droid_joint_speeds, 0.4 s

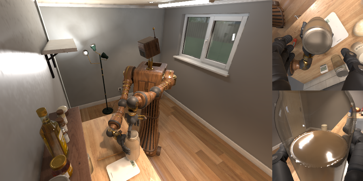R joints 49 -7 35 88 -71 -8, 751 64 165, 24 97 0, 97 -24 2, 107, tips 0 -62 145, 23 63 147, 0 63 147, -23 63 147. L joints 89 -15 21 0 -109 -163, 748 60 328, 3 -1 -100, 100 4 3, 110, tips 0 65 145, 23 -63 147, 0 -63 147, -23 -63 147. Torso joints 843. Camera 1375 311 1034, -82 -29 -50, -33 94 -1

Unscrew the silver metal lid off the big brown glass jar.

[-0.02, 0.01, 0.06, -0.01, -0.01, 0.03, 0.27, 0.000, 0.000, 0.000, 0.000, 0.000, 0.000, 0.000, 0.000, 0.000, 0.000, 0.000, 0.000, 0.01, -0.01, -0.01, 0.00, 0.01, 0.00, 0.13, 0.000, 0.000, 0.000, 0.000, 0.000, 0.000, 0.000, 0.000, 0.000, 0.000, 0.000, 0.000, 0.000]
